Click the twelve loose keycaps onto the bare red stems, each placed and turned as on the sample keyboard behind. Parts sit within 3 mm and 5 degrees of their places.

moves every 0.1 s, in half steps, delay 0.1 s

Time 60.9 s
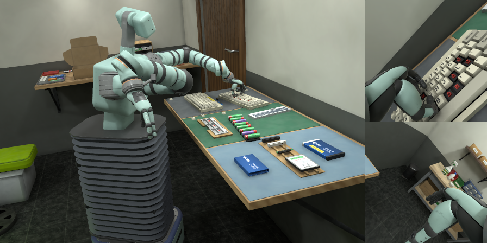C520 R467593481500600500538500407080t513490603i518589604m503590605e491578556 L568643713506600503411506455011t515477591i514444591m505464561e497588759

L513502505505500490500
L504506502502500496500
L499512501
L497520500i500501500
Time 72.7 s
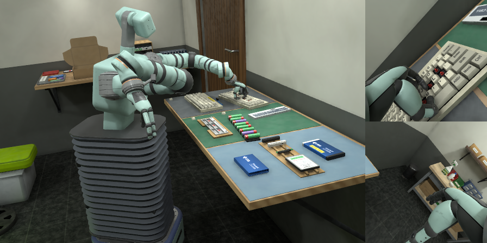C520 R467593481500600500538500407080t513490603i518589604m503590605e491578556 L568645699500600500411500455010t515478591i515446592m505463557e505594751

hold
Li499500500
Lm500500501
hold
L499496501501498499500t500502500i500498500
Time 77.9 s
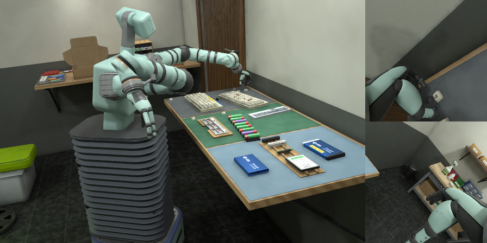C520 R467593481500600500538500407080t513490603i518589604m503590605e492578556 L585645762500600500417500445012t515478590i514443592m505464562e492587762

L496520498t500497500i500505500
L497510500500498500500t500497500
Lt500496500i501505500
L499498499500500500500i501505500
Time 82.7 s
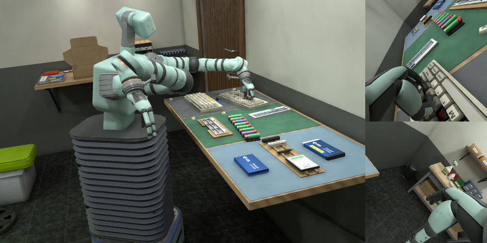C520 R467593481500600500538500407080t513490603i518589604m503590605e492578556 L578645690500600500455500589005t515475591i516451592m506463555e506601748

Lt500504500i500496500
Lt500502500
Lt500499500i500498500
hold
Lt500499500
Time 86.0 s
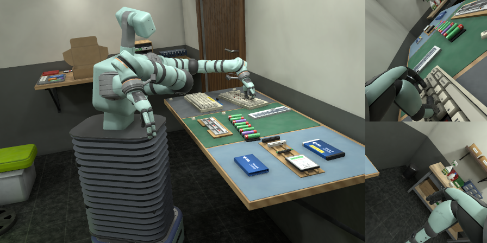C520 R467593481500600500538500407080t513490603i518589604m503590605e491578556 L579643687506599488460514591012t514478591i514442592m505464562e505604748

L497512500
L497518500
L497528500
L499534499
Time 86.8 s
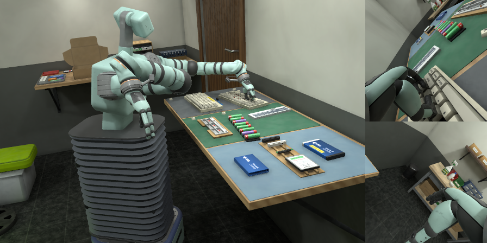C520 R466593480500600500538500407080t513490603i518589604m503590605e492578556 L578645686507599487460515590010t513476588i514443591m505464562e505606747

L501530499t503505505
L500518497
L499506499t503506506
L499488499t503506506
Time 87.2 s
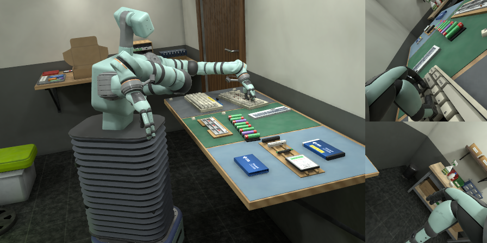C520 R466594481500600500538500407080t513490603i518589604m503590605e492578556 L578645686506599487460514591011t514476588i514443591m505464562e505606747

L497472503
L486454521501490501500
L474444540506480503500t499499499
L468460559508470503500t498497497
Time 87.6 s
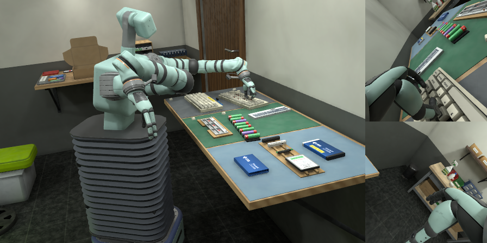C520 R468593481500600500538500407080t513490603i518589604m503590605e492578556 L578640688506599488457514589016t516482594i514443591m505464562e504602750

L467482571508462506500
L470494576508456506500
L471498578507454507500t500499499
L472498579507452507500
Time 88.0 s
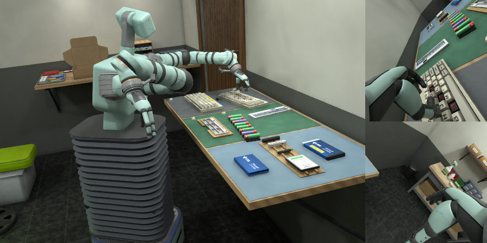C520 R467593481500600500537500407080t513490603i518589604m503590605e491578556 L572635703505600495434507575013t514479591i514443591m505464562e493590761

L474498581507448507500
L476496581503444506500
L483496583500440503500
L489498583501438501500
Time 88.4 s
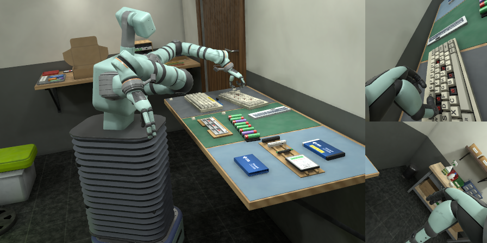C520 R467593481500600500537500407080t513490603i518589604m503590605e492578556 L566635721501600500410501543013t515478590i514443591m505464562e482575767

L492498583501438501500
L496496585500436500500
L499496585501436499500
L503496584501438499500
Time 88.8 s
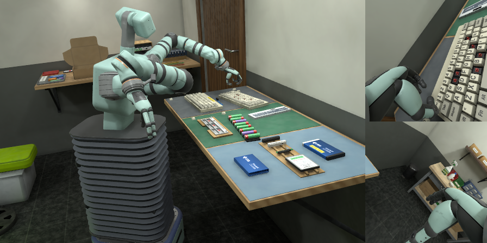C520 R467593481500600500538500407080t513490603i518589604m503590605e492578556 L565635739500600499400500497013t515478590i514443591m505464562e477565767

L506500584501438501500
L509502584501436501500
L509506581500436500500
L508516568500442500500
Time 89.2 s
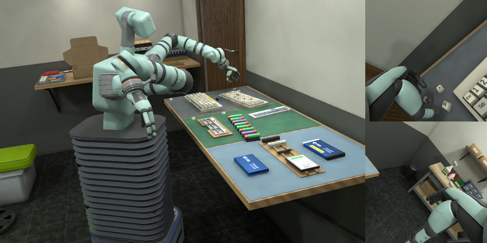C520 R467593481500600500538500407080t513490603i518589604m503590605e492578556 L566635758500600500413500451013t515478590i514443591m505464562e477567767

L507524553503446500500
L504526531503456500500
L501522516501468501500
L498512504500484500500
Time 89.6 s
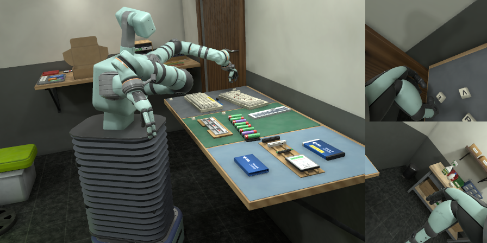C520 R467593481500600500538500407080t513490603i518589604m503590605e492578556 L568640770500600500438500421013t515478590i514443591m505464562e482576767

hold
hold
hold
L499512499
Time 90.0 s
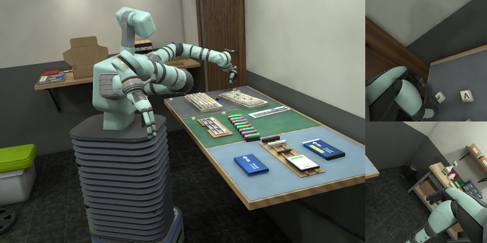C520 R467593481500600500538500407080t513490603i518589604m503590605e491578556 L568642771500600500444500417013t515478590i514443591m505464562e483579767

L499526499
L499530499e510518496
L497528500t500498500i500503500
L497520500t500495500i501505500
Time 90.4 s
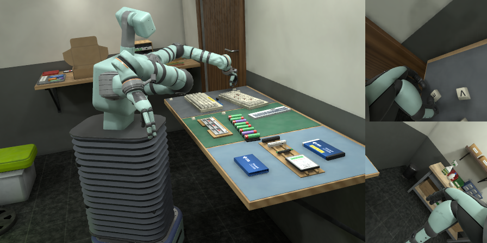C520 R467593481500600500538500407080t513490603i518589604m503590605e491578556 L569647771500600500444500417013t515478590i514443591m505464562e484581766

L497510500
L499502499i501505500
Lt500498500i500505500
Li500505500
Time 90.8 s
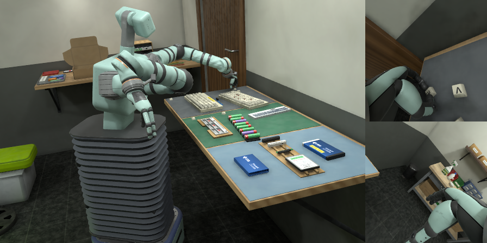C520 R467593481500600500538500407080t513490603i518589604m503590605e491578556 L569650771500600500444500417006t515474591i515448591m505464562e485583766

Lt500502500i500501500
L497496500t500499498i500502498m500500499
Lt500498498m500500497
Lt501497498i501504498
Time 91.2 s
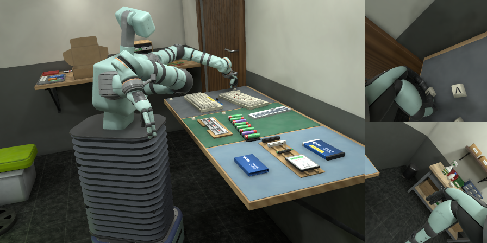C520 R467593481500600500538500407080t513490603i518589604m503590605e491578556 L569650771500600500444500417005t514475590i515450591m505464562e485583766

Lm500500497
Lt500497500m500500497
hold
L497496500m500500498
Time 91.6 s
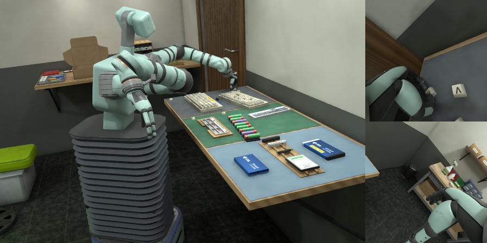C520 R467593481500600500538500407080t513490603i518589604m503590605e491578556 L569650771500600500444500417005t515474590i516451591m505464558e485583766

L497486500t500497499m500499498
L497474500
L499462499
L500456497500502500500
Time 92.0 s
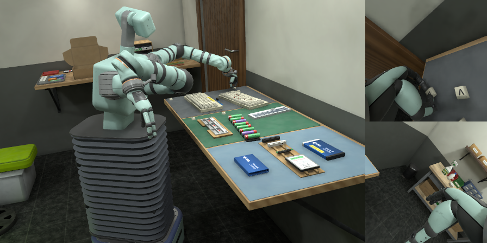C520 R467593481500600500538500407080t513490603i518589604m503590605e491578556 L569647771500600500444500417005t515474591i516451591m505463555e484582766

L509452492500516500500
L521450484500530500500
L532458473500546500500
L543470464500558500500
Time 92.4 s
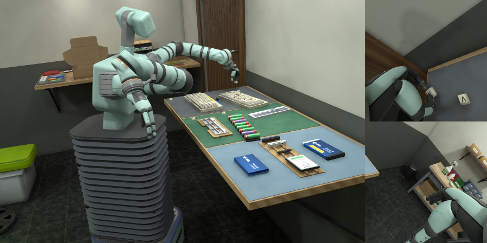C520 R467593481500600500537500407080t513490603i518589604m503590605e491578556 L572637768500600500431500427005t515474591i516451591m505463555e484578766

L545484457500560500500
L539494451501560499500
L527496440500562497500
L512496435499562499500
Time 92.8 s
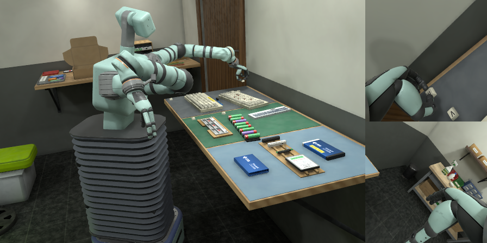C520 R467593481500600500538500407080t513490603i518589604m503590605e491578556 L582635759500600501406500465005t515474591i516451591m505463555e487581765

L495494435499562499500
L480496434500562500500
L470498438500562500500
L465500440500562500500
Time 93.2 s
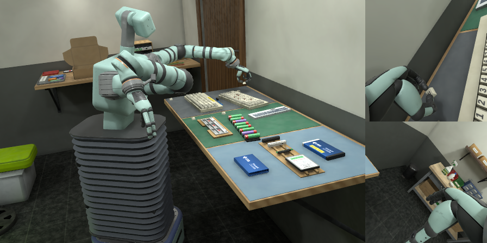C520 R467593481500600500538500407080t513490603i518589604m503590605e491578556 L581635744500600501401500512005t515474591i516451591m505463555e486583765

L462502443499562501500
L460506444499562501500
L457510447499562501500
L458514451499562501500
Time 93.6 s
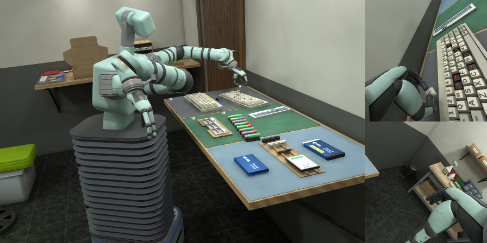C520 R467593481500600500537500407080t513490603i518589604m503590605e491578556 L573636732501600501417500555005t515474591i516451591m505463555e485584766

L468516462499558501500
L474518472500550500500
L481518482500540500500
L488514490499530501500
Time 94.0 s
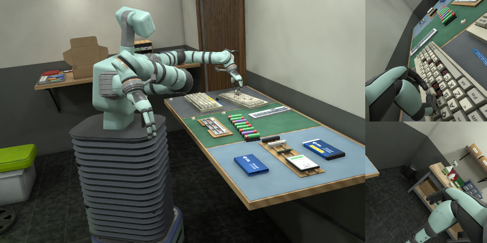C520 R467593481500600500538500407080t513490603i518589604m503590605e491578556 L567640724501600500446501584005t515474591i516451591m505463555e486591766

L495506494500516500500
L496500498501506501500
L497498500
hold
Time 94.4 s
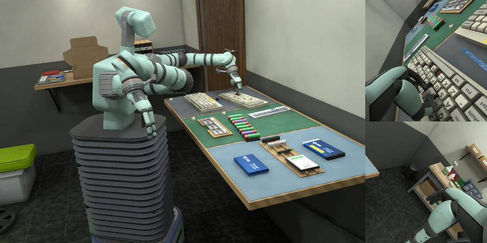C520 R467593481500600500538500407080t513490603i518589604m503590605e491578556 L566642723500600500455500589005t515474591i516451591m505463555e488595764

Lt500496498i500503499
L499502499
L500506497
L499506499
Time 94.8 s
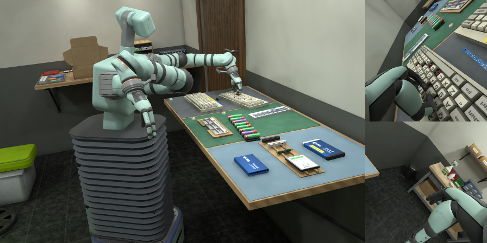C520 R467593481500600500537500407080t513490603i518589604m503590605e491578556 L567643723500600500455500589005t515474590i515451592m505463555e488595764

L497504500t500497499
L497502500t500499500i500501500
Lt500501500i500499500
Lt500502500i500498500
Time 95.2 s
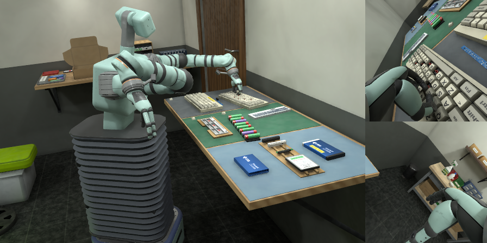C520 R467593481500600500538500407080t513490603i518589604m503590605e491578556 L567645723500600500455500589005t515474591i515451592m505463555e488596764

Lt500503500i500495500m500500501
Lt500501500i499496500m500501504
Lm500500505
Lm500500505
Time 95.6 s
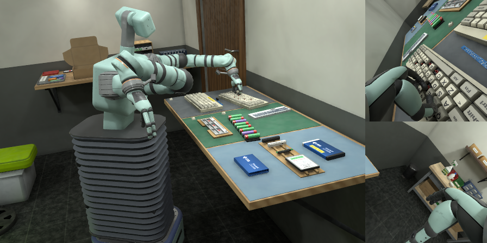C520 R467593481500600500538500407080t513490603i518589604m503590605e491578556 L567645723500600500455500589009t515476590i515447592m505463558e488596764

hold
Lm500500502
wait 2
L497498500500506500500
L496498501500512500500t500497500i500503500m500500501
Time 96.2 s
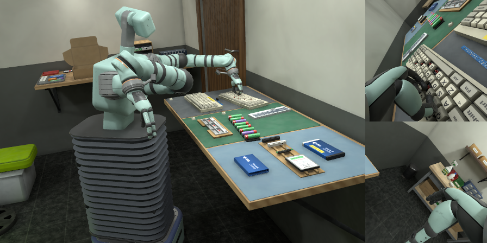C520 R467593481500600500538500407080t513490603i518589604m503590605e491578556 L567645723500600500455500589009t515476590i515446592m506463562e488596764

Lt500495500i501505500
Li501505500
Li501505500
Lt500502500i500501499
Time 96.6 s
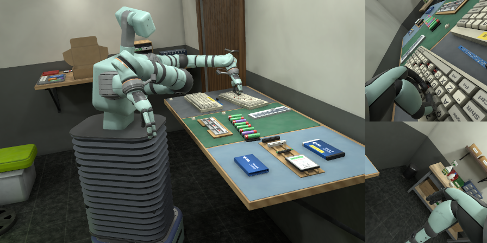C520 R467593481500600500538500407080t513490603i518589604m503590605e491578556 L567645723500600500460500592003t515472591i515449592m506463562e489597763

Lt500501499i500502498m500500499
Lm500500498
Lt500499499i500503499m500500497
hold
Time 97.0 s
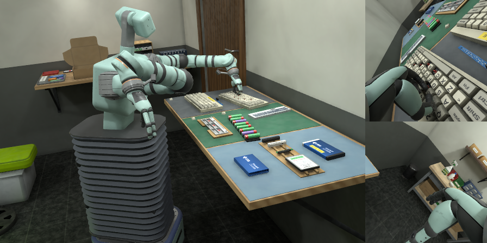C520 R467593481500600500538500407080t513490603i518589604m503590605e491578556 L567645723500600500460500592004t514473590i515450591m506463562e489597763

Lt501500500i500501500m500500499
Lt500501500i500497500m500500501
Lt500503501i499495500m500500502
hold
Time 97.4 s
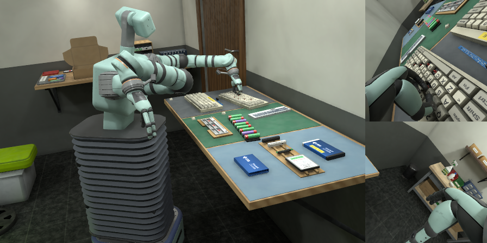C520 R467593481500600500538500407080t513490603i518589604m503590605e491578556 L567645723500600500460500592005t515474590i515450592m506463560e489597763

Lt500502500m500500502
Lt500501500
Li500499500
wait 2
L497488497493500495500t500502500i500498500
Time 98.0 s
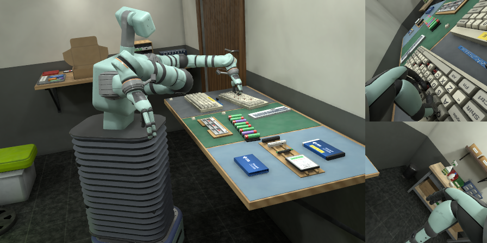C520 R467593481500600500538500407080t513490603i518589604m503590605e491578556 L567645723500600500460500592009t515476590i515445592m506463563e489597763

L499482493485500492500
L501486483481500491500
L503496476482500492500
L501502483490500495500
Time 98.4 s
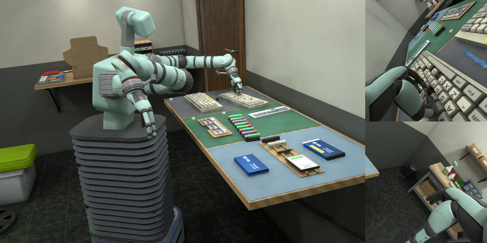C520 R467593481500600500538500407080t513490603i518589604m503590605e491578556 L567643720505599489460512591012t515478590i515443592m506463563e487599764

L499506493496500498500
L499512499
L497518500
L497528500
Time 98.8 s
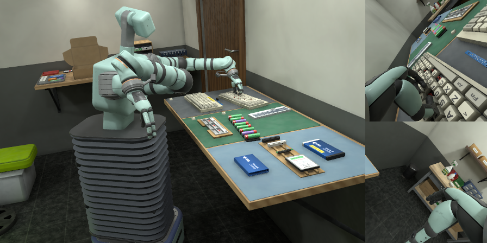C520 R467593481500600500538500407080t513490603i518589604m503590605e491578556 L568644719507599486460516590011t514477589i514443592m506463563e487602763

L499534499t500502503
L499534499
Lt502504504
Lt503505505
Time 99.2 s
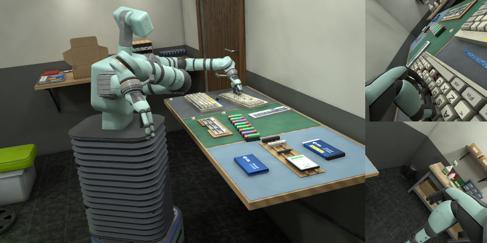C520 R466593480500600500538500407080t513490603i518589604m503590605e491578557 L567645719507599487460514591010t512475588i514443592m506463563e487602763

hold
L501530499t503506506
L501520499t503506506e500508500
L501506499
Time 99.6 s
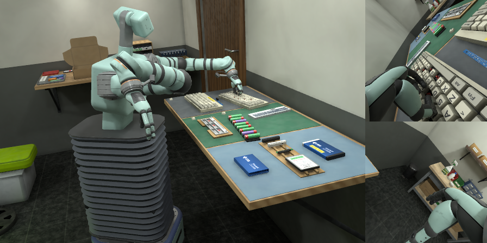C520 R466594480500600500538500407080t513490603i518589604m503590605e492578557 L567645719507599488460514591010t513476588i514443592m506463563e488602763

L500490500t504507507
L497472506497498500500t503506506
L492454527501486501500
L488444552506470503500t499499499
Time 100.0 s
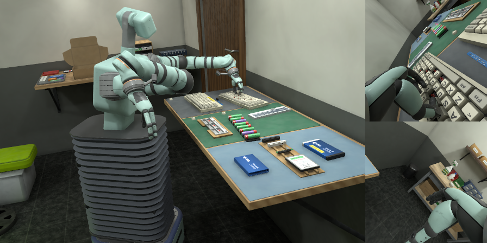C520 R468593481500600500537500407080t513490603i518589604m503590605e492578556 L568641720506599487458514590016t517482594i514443592m506463563e487599764

L487460572508464503500t498496497
L486482586507464505500t498496496
L489496591507464507500
L490502590508464506500
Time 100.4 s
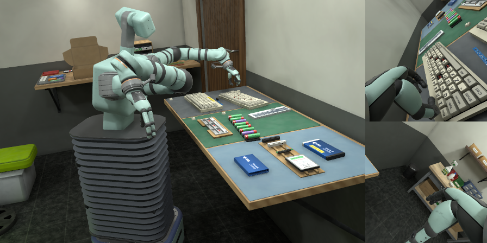C520 R467593481500600500537500407080t513490603i518589604m503590605e491578556 L565635737505600494436508576013t515479592i514443592m506463563e479587769

L489512580508470506500e483470505
L488522567507476507500e493486501
L491526543505484506500
L493524522503490503500
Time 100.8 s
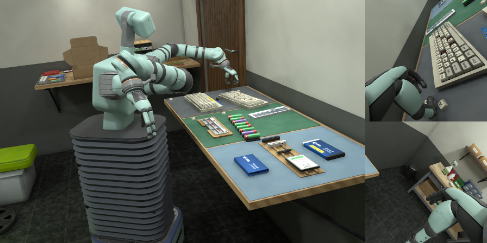C520 R467593481500600500537500407080t513490603i518589604m503590605e491578556 L564639754500600499421501561013t515478591i514443592m506463563e475580770

L495512507501494499500
L496502501
hold
hold
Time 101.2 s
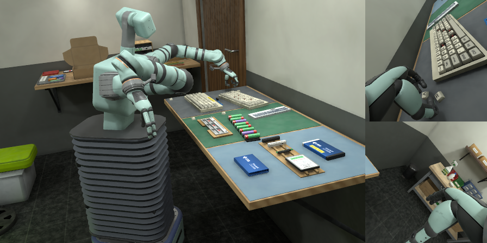C520 R467593481500600500538500407080t513490603i518589604m503590605e492578556 L564642756500600500419500558013t515478591i514443592m506463563e475581771

hold
hold
L496510498
L496524498
L496530498
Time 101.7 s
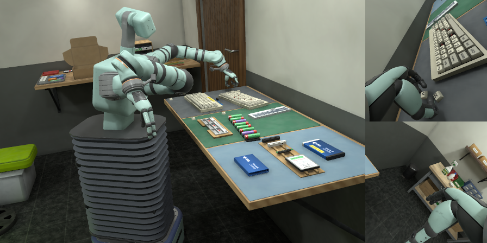C520 R467593481500600500538500407080t513490603i518589604m503590605e492578556 L564644756500600500419500558013t515478591i514443592m506463563e475582771

L496530498t500499500i500503500
L497520500t500496500i501505500
L497510500
Lt500496500i501505500
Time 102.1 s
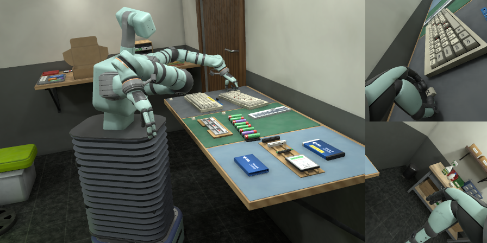C520 R467593481500600500538500407080t513490603i518589604m503590605e492578556 L563650756500600500419500558009t515476591i515447592m506463563e475587771

Li500505500
Lt500498500i500505500
Lt500502499i500501499
Lt500499498i501502498m500500499
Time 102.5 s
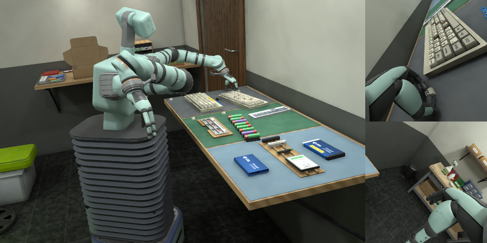C520 R467593481500600500537500407080t513490603i518589604m503590605e492578556 L563650755500600500419500558005t515475591i515451593m506463563e475588771

Lt500498498i501503498m500500497
Lt500496499
Li500503499m500500497
Li500504499m500500497
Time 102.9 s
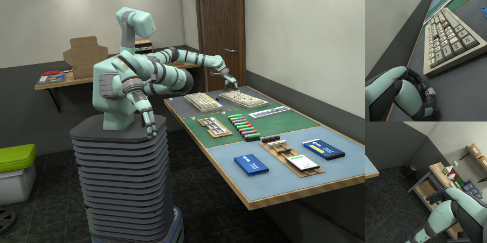C520 R467593481500600500538500407080t513490603i518589604m503590605e492578556 L563650756500600500419500558005t515475590i516451592m506463560e475588771

hold
Lm500500497
L497486500
L497472500
